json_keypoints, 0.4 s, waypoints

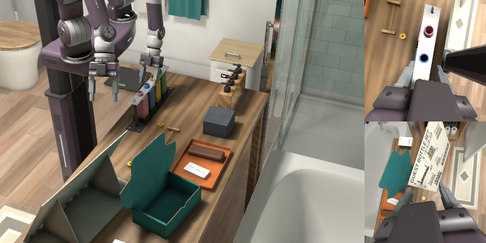R 312 -399 1191, 17 -52 -84, -95 -30 0, 69. L 248 71 964, -1 -45 -89, -100 0 1, 55. Base. Camera 1095 -1588 2145, -30 74 -60, 93 38 0
{"right": {"points": [291.9, -336.0, 1291.5, 354.4, -385.3, 1191.3, 269.6, -412.0, 1191.0]}, "left": {"points": [249.3, 125.4, 1071.0, 210.8, 71.3, 964.3, 285.6, 71.3, 963.6]}, "base": [0.0, 0.0, 0.000]}

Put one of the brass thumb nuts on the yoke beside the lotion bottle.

{"right": {"points": [291.0, -336.0, 1291.8, 353.7, -385.1, 1191.6, 268.9, -412.1, 1191.3]}, "left": {"points": [288.5, 91.9, 1105.6, 258.2, 34.5, 998.5, 329.3, 40.7, 998.8]}}
